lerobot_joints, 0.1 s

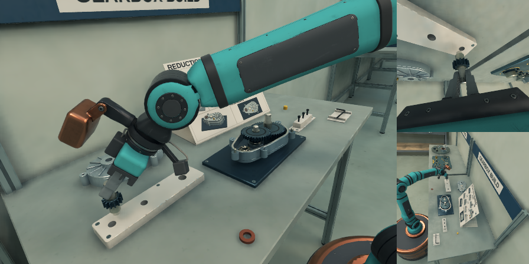R joints -44 -3 109 -1 32 2, 569 490 105, 48 45 -75, -68 73 0, 14. Camera 181 633 382, 62 -66 -42, -75 -65 -8
{"j1.pos": -44.2, "j2.pos": -2.8, "j3.pos": 109.1, "j4.pos": -1.2, "j5.pos": 32.0, "j6.pos": 1.9, "grip.pos": 13}

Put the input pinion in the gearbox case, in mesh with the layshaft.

{"j1.pos": -41.3, "j2.pos": -8.4, "j3.pos": 111.6, "j4.pos": -3.0, "j5.pos": 35.3, "j6.pos": 4.6, "grip.pos": 0}
